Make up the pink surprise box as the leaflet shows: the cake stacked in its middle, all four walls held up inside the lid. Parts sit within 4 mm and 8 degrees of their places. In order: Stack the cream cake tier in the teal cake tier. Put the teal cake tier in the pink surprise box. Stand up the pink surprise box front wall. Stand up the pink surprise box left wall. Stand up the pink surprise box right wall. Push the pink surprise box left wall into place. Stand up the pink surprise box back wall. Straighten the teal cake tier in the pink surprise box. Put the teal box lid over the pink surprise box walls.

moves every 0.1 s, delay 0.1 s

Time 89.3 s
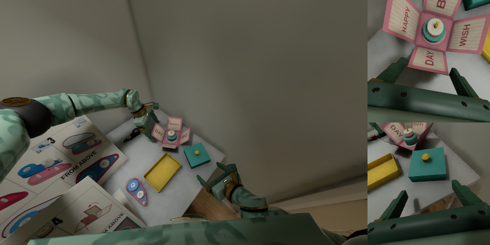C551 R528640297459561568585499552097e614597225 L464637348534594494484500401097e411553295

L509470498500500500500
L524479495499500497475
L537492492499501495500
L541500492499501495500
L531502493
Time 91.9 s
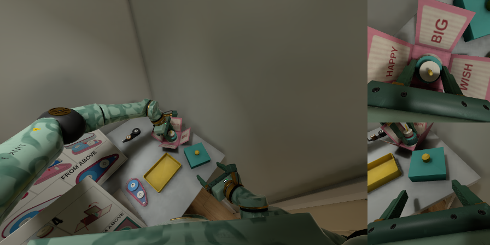C551 R528640297459561568585499552097e614597225 L487647344540591494484500401053e425563297

L500498500
L500497500
L501498498
L501499497
L501501497
L500502499
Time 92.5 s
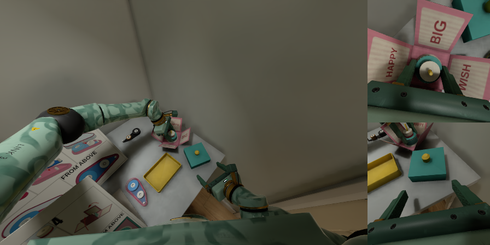C551 R528640297459561568585499552097e614597225 L487647344540591494484500401053e424562297

hold
L500500500500500500511
hold
hold
hold
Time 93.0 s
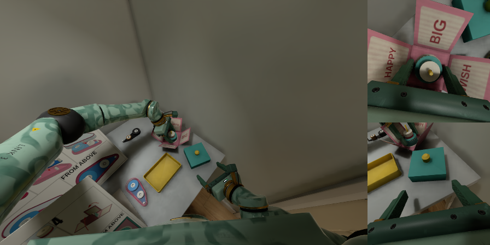C551 R528640297459561568585499552097e614597225 L487647344540591494484500401064e425563297

L499496500
L493481501
L486464501
L484454502
L487456501
L493471501
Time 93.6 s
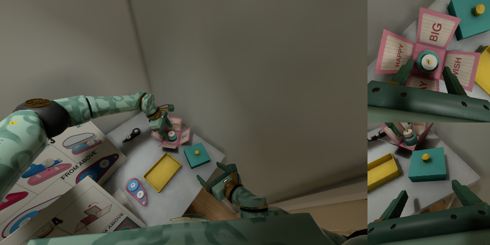C551 R528640297459561568585499552097e614597225 L483635344540591494485500401064e417555297

L497489500
hold
hold
L510481490500496498489
L521466479500492496500
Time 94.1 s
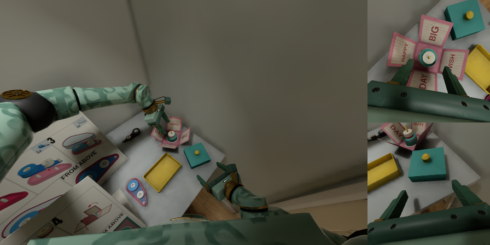C551 R528640297459561568585499552097e614597225 L481628345540591494484500401064e414550297

L530469469500491495500
L535484463500491495500e495488499
L538494461499491495500
L539499460499491495500
L539505460500491495500
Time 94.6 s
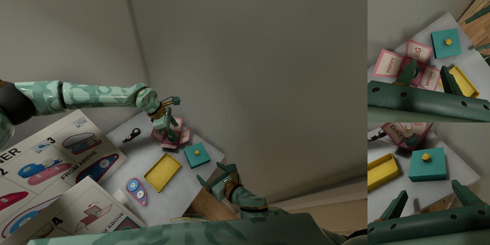C551 R528640297459561568585499552097e614597225 L496617329547588500500501400053e410543296

L535509463500491495500
L522507476
L508503490499498498500
L500500499500499499500
hold
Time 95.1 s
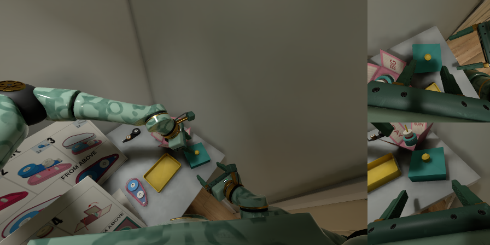C551 R528640297459561568585499552097e613597225 L510619315552585506511500401053e415545298

hold
hold
hold
hold
L499500501
hold
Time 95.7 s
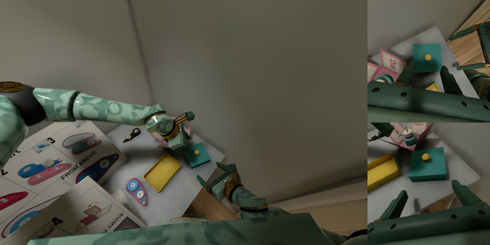C551 R528640297459561568585499552097e614597225 L510619315553585506512500401053e414545298

hold
hold
L508516499
L516531500500500501500
L519537500
L518533501
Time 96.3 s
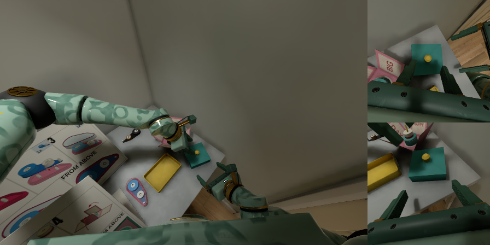C551 R528640297459561568585499552097e614597225 L513626315552585506512500401053e418550299

L515528501
L512523501
L508513500
L503505500
hold
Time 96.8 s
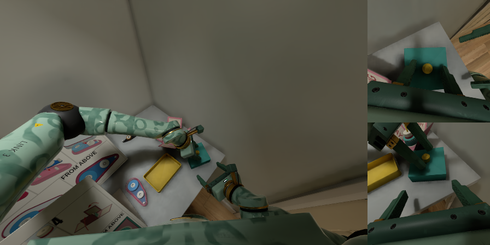C551 R528640297459561568585499552097e614597225 L520639315552585506512499401053e427560299

hold
L500499500500500500460
hold
hold
hold
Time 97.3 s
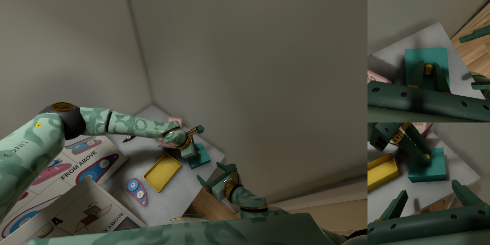C551 R528640297459561568585499552097e614597225 L520639316552585506512500401020e427560299

L500496499
L500476500
L499455501500499500500
L497444503497494499500e488463504
R498498501 L494444505494489499500
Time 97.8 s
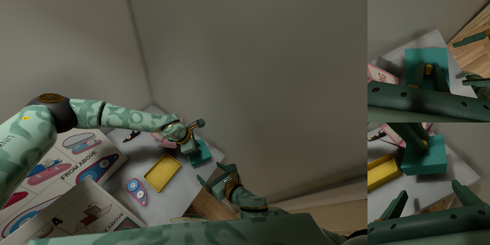C551 R528640297459561568585499552097e614597225 L520627316552585507513500401020e425554300

R486487511502498502500 L489447512492485499500
R472476521504497503505 L482454518491483499500
R464475528506497504500 L475464525491482499500
R462483531507496505500 L470474529491482498500
R463499532507496505500 L467485534491482498500
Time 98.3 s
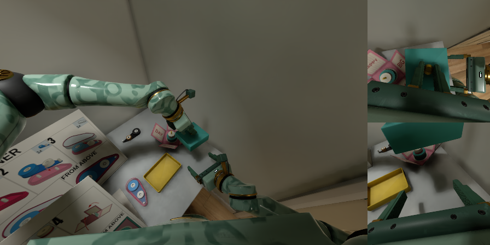C551 R517632306454555570583500555102e607603232 L511604325551585509541485410020e416540299

R467511531506496504500 L464492538491483499500
R480511520 L463497539491483499500
R493505507501499501500 L462499539492482499500
L462500538492482499500
L462500538492482499500
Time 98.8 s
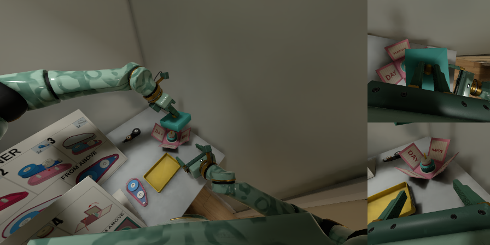C551 R506635316448548571581500559102e597609241 L492601345550586511566470431020e408540295

L463504538492482499500
L465510537492482499500
L468521534491482499500
L472528529492483500500
L483520517496489500500
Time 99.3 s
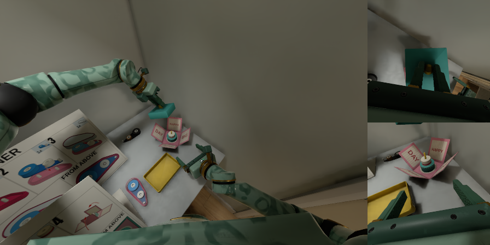C551 R506635316448548571581500559102e597608241 L473608364548587513583460461020e409544296

L494508506
hold
hold
hold
L500499500
L500498500
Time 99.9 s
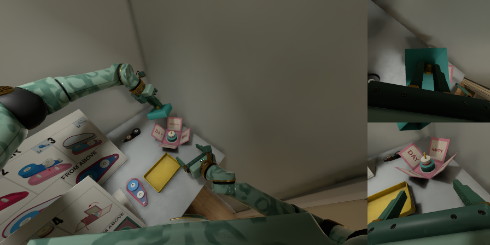C551 R506635316448548571581500559102e597608241 L470612367547587514585459467020e412547296

hold
hold
hold
R492504510500500501504
R485509521
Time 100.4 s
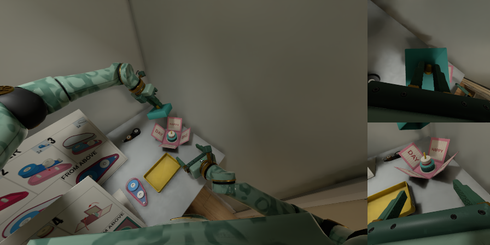C551 R506635317448548571581500559102e597608241 L470611367547587514585459467020e412547297

R481511527501500500500e476509518
R482510525
R489506515
hold
L501499499
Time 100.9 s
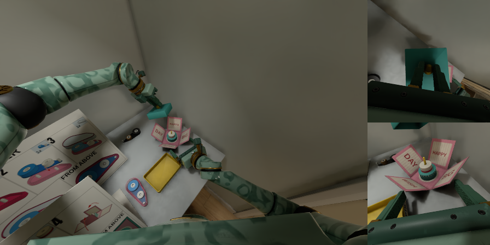C551 R498639328448547572581500558106e587611249 L471611367547587514585459467020e412547296

hold
L500501500499500500500
L500511500498500499500
L500522500497501498500
L500527501497501497500
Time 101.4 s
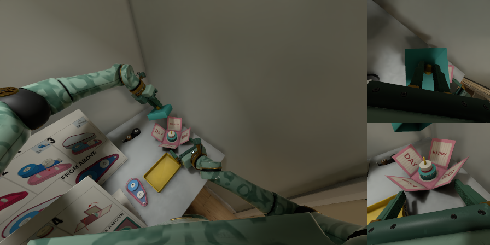C551 R498639328448547572581500559106e587611249 L471614367548587512585458468020e413548297

R500499500500500500504 L501525501497500497500
R500497499500501500500 L500520500
R500494498 L500513499
R500494498 L503505496500500500500
R499495500500500500497 L506499492
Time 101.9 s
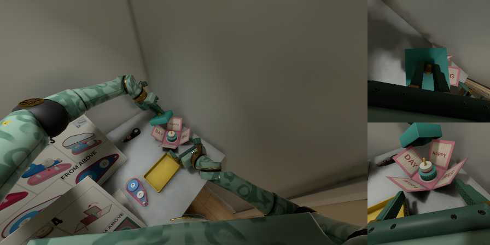C551 R498638327449547572582500558110e587611249 L471625367551586509583454469020e418556297

R499496502 L507495490
R499496502500500500496 L506494490
R498496502 L506494491500500500500
R498497502500500500493 L505494492
R498497503 L505494492
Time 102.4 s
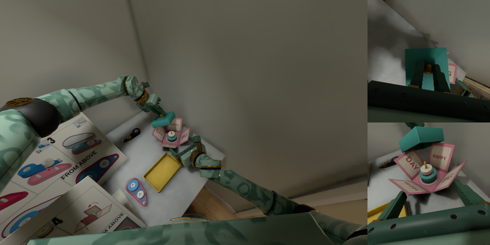C551 R497636328449547572582500558096e587611250 L474622363551586509583454469020e414554296

R497496503500500500493 L505494492501500501500
R497496504 L506494491502500501500
R497497504500500500489 L507494490502500501500
R497497504 L507494490502500502500
R496497505500500500490 L507494489502501502500
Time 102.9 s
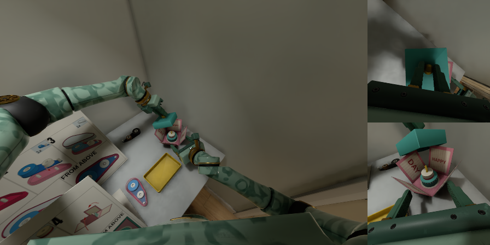C551 R496635330449547572582500558078e586611252 L477619358549586511584456468020e410552295

R496498505 L508495488503501502500
R496498505500500500490 L508496488504500502500
R496499505500500500488 L508497488504500503500e497489500
R497499504500500500490 L508498489504500503500
R497500504500500500490 L508499490505500504500
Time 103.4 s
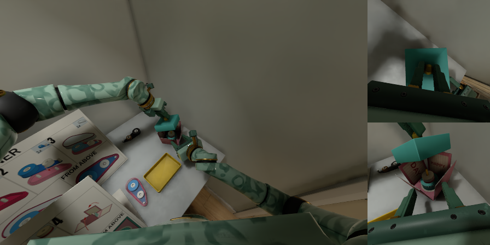C551 R494634333449547572582500558048e583611255 L481618353545588517586463465020e407548294

R498500504500500500490 L507500490504500503500
R498500503 L505499492504500502500
R498501502500500500496 L504500493503500502500
L504500494503500502500
R499500501 L504499495502500502500
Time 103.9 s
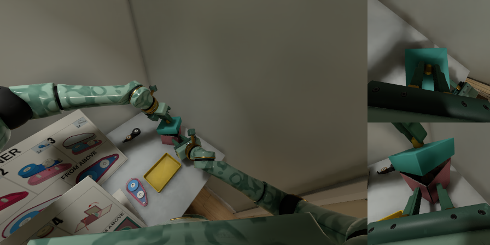C551 R493634335449547572582500558034e582611257 L484618349541588523588470463020e407545294

hold
hold
R500500500
R500500500500500500497
hold
R500500500500500500497
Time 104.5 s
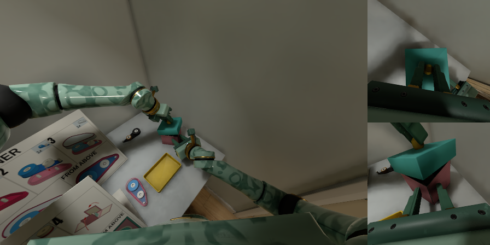C551 R492635335449547572582500558031e582611257 L485618348539589525588471463020e407544295

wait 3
R500499500
L500500499
R500499500500500500503 L500500498
L500500498500500500500
L500500499
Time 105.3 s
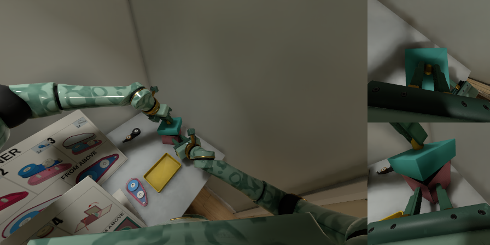C551 R492635335449547572582501558032e582611257 L485618347539589525588471462020e407544295

R500500500501500500497
hold
R500500499500500500500
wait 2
L501500500500499502500
L501501500501498503500
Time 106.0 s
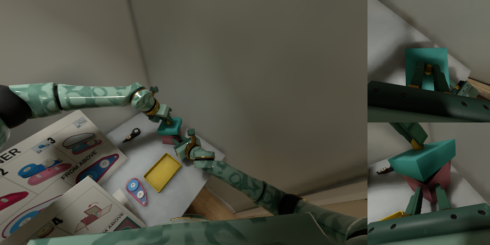C551 R492635335449547572582500558029e582611257 L485618347539589525588471462020e407544295

R500499500500500500503 L502501499504498506500
L503501496509499508500
L504502495512500509500
L504503495513500509500
L504504495511500508500
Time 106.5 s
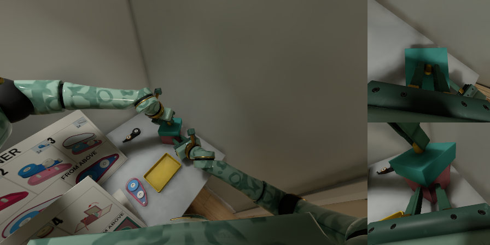C551 R492635335449547572582500558030e581611257 L486619347529589535591486462020e410541296

R500500500500500500497 L503504496508500506500
L501502498505500504500
hold
hold
hold
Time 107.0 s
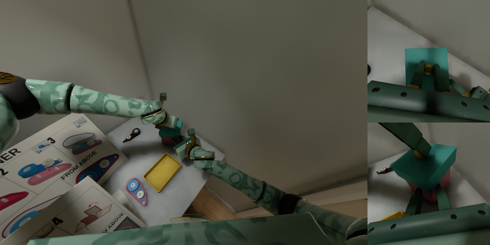C551 R492635335449547572582500558029e582611257 L487620345520586547592499461020e414540298

hold
hold
R505501493500500500531
R510502486 L500501500
R514503482 L500503500499500499500
R515502482 L500505500
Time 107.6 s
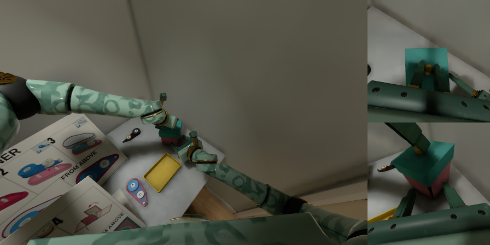C551 R495635332449547572581500558060e584611255 L487621345520586546592499461020e414540298

R515502481 L499507501
R514501481 L499508501
R509500488 L499507500
L500505500e502501501
L500503500
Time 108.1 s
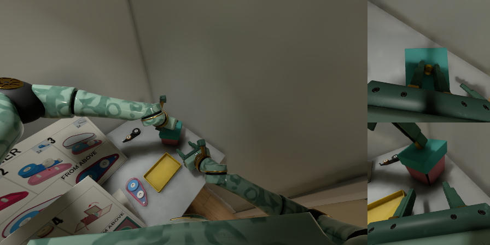C551 R501636324449547572581500558060e591610247 L487625346521586546592498461020e414543298

L500502500
hold
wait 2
L500500500500500500530
hold
hold
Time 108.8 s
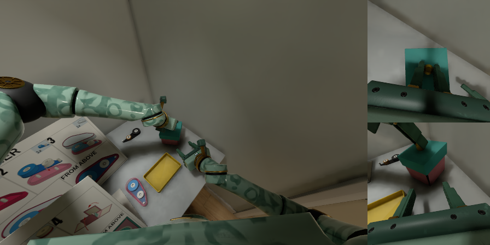C551 R501636324449547572581500558060e592610247 L487625345521586546592498461029e415543298

hold
L499492498
L497473494
L496456490
L495449488e487464493
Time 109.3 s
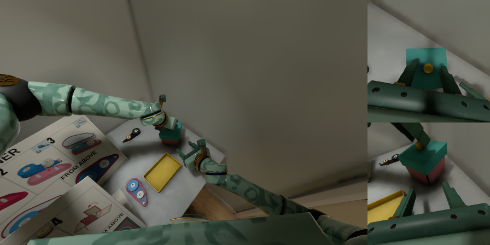C551 R501636324449547572581500558060e591610247 L486621344521586546592498461050e413540297

L496456490e490468493
L498476494e496482496
L500493498499500500500
hold
hold
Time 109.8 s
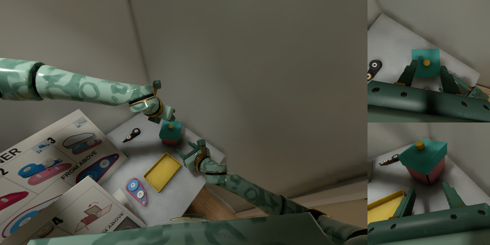C551 R501636324449547572581500558060e592610247 L485604341521586546592498461050e409528295

hold
hold
hold
hold
hold
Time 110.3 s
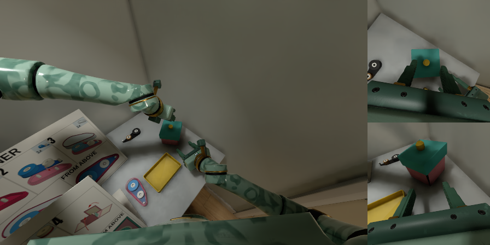C551 R501636324449547572581500558060e592610247 L485604341521587545592498461050e409528295

hold
hold
hold
